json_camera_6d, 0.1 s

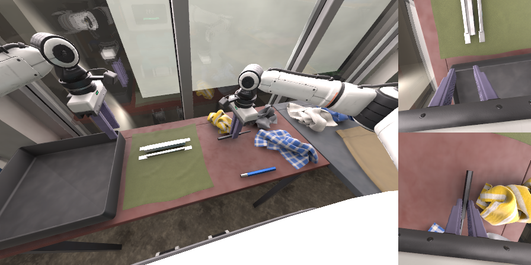R 154 7 589, 0 66 75, -30 -72 63, 13. L -311 -8 485, 1 66 75, 25 73 -64, 41. Base. Head -14 49. Camera 1276, 0 -66 -75
{"right": {"position": [0.154, 0.007, 0.589], "rotation": [-0.955, 0.224, -0.195, -0.297, -0.717, 0.631], "gripper": 0.013}, "left": {"position": [-0.311, -0.008, 0.485], "rotation": [0.969, -0.189, 0.157, 0.246, 0.726, -0.643], "gripper": 0.041}, "base": [0.000, 0.000, 0.000], "head": [-0.248, 0.851]}

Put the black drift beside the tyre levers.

{"right": {"position": [0.151, -0.002, 0.575], "rotation": [-0.956, 0.222, -0.194, -0.295, -0.718, 0.631], "gripper": 0.000}, "left": {"position": [-0.311, -0.008, 0.485], "rotation": [0.969, -0.189, 0.157, 0.246, 0.726, -0.642], "gripper": 0.041}, "base": [0.000, 0.000, 0.000], "head": [-0.249, 0.850]}
